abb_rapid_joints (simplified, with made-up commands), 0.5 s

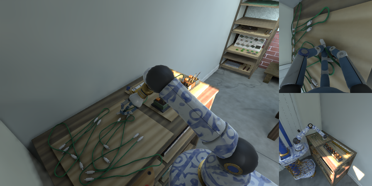R joints -10 55 -41 96 91 77 45, 619 7 883, 35 65 -67, -32 -59 -74, 1, tips 0 -14 147, 6 6 149, -4 -1 148. Torso joints 519. Base. Camera 95 378 1537, 56 -54 -63, -71 -70 -3
MoveAbsJ [-10.4,55.0,-41.3,95.8,91.1,76.5,44.6], v10, fine, tool0;
g_MoveTo 1.3;
Set_thumb [0.0,-13.8,147.1];
Set_index [5.6,5.5,149.2];
Set_middle [-4.1,-1.4,147.5];
Set_torso [519.4];
Set_base [0.0,0.0,0.0];

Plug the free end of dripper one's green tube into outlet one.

MoveAbsJ [-12.1,54.3,-41.8,100.0,97.5,72.1,46.1], v40, fine, tool0;
g_MoveTo 0.8;
Set_thumb [0.0,-6.6,143.5];
Set_index [-7.2,-3.9,141.3];
Set_middle [8.2,-4.1,141.8];
Set_torso [520.2];
Set_base [-0.1,0.0,0.0];
